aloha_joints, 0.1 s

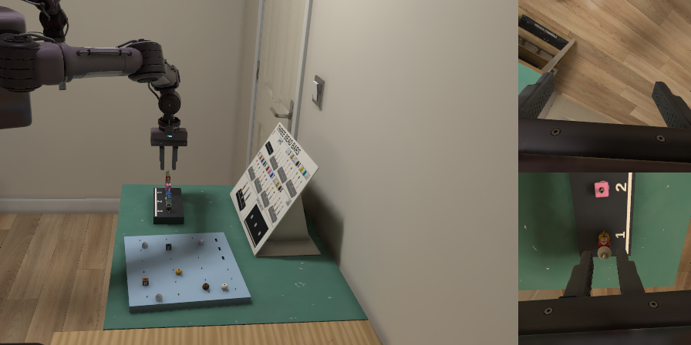R joints 90 2 -114 59 -69 12 84, 562 -18 123, 0 0 -100, -91 42 0, 25. L joints 3 122 0 127 -72 27 131, 351 375 320, 0 0 -100, 0 100 0, 110. Torso joints 806. Base. Camera -267 -1477 764, 59 72 -36, 79 -61 8
[0.061, 2.122, 0.000, 2.224, -1.263, 0.468, 2.281, 1.00, 1.579, 0.038, -1.990, 1.028, -1.210, 0.214, 1.458, 0.23, 0.806, 0.000, 0.000, 0.000]

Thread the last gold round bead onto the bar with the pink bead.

[0.052, 2.117, 0.000, 2.227, -1.257, 0.457, 2.287, 1.00, 1.618, 0.180, -1.959, 1.222, -1.227, 0.169, 1.492, 0.23, 0.810, 0.000, 0.000, 0.000]
